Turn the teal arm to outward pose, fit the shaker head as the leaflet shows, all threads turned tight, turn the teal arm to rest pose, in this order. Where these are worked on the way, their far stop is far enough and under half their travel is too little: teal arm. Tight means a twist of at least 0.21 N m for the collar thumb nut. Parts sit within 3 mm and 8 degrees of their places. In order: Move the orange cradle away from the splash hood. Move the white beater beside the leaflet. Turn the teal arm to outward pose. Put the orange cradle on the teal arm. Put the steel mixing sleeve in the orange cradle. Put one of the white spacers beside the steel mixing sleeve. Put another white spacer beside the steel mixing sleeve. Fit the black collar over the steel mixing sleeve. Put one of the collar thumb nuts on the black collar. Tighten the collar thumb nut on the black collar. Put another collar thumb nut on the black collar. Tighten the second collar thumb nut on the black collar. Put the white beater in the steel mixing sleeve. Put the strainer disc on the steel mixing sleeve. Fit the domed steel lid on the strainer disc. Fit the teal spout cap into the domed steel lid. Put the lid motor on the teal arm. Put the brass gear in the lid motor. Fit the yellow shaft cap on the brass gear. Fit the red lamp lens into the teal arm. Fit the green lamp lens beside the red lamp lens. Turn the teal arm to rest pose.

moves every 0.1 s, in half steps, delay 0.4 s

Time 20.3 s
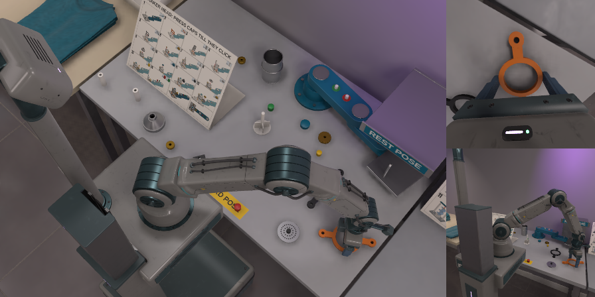C563 R584888372500600500479500402092e528761371

hold
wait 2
R500500500500500500513
hold
hold
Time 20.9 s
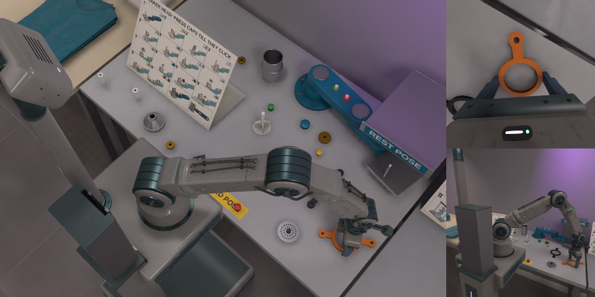C563 R584888372500600500479500402092e528762371

hold
R500496500
R500486500
R499474502
R496464507500498500500
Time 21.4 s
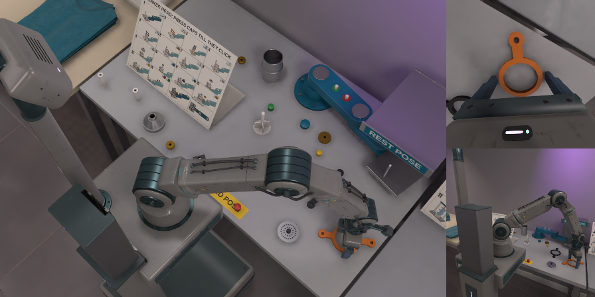C563 R584888372500600500479500402104e528762371

R491456518500494500500
R478454541500488500500
R464458563500482500460
R455464581500476500460
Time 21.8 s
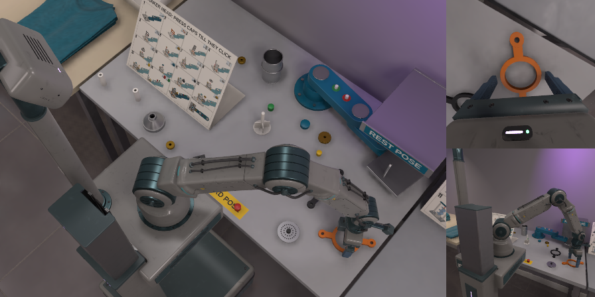C563 R584885372500600500479500402105e527760371

R451470590499474502460
R450474592499474502460
R450474592500472500468
R449474591500472500500
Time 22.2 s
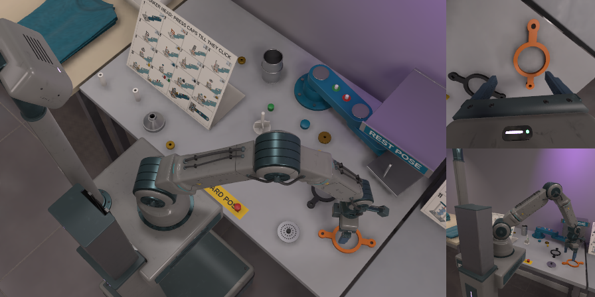C563 R578875382501600500490500401090e521752375

R449474591502474501500
R449474593502474501500e472476532
R450474592500472500500e472478532
R450474592499472502500
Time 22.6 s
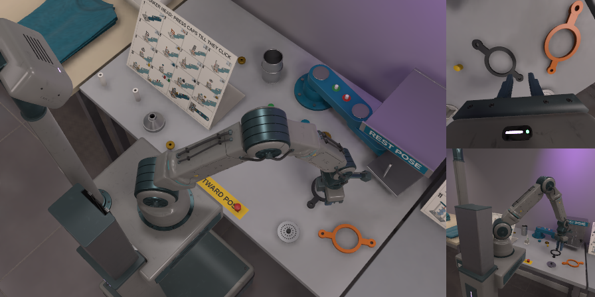C563 R567870402501600500511500401033e515743385

R450474592499474502500
R450474592500474500500
R449474591502472501500
R449474591502472501500
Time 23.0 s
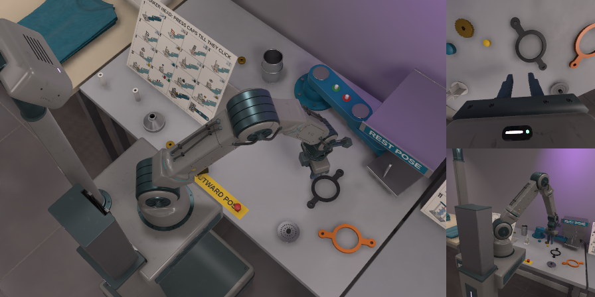C563 R556864421501600500531500405033e508737393

R450474592500474500500
R450472592500474500500
R451474590500472500500
R454476587500474500500
